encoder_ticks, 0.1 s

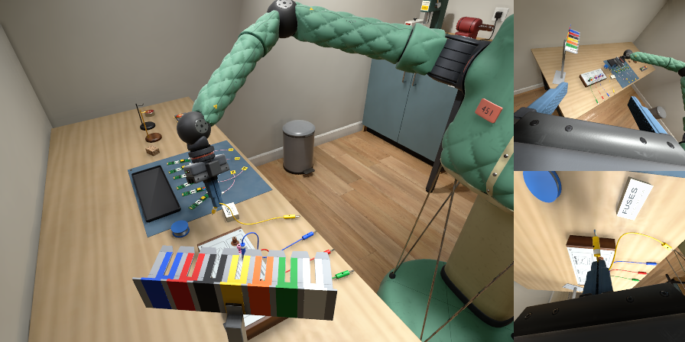R joints 109 39 -126 89 -46 55 -90, 851 -178 909, -9 45 -89, -89 -44 -14, 1. L joints 50 70 11 132 -72 88 33, 491 374 1367, 63 -56 -54, -54 -81 22, 110. Torso joints 613. Camera 905 470 1453, -21 -79 -58, -95 30 -6
3287,2492,614,3064,1530,2676,1025,1,2614,2844,2169,3552,1223,3051,2420,110,613

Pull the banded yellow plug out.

3282,2472,617,3054,1430,2699,1040,0,2612,2843,2170,3553,1223,3051,2421,110,614
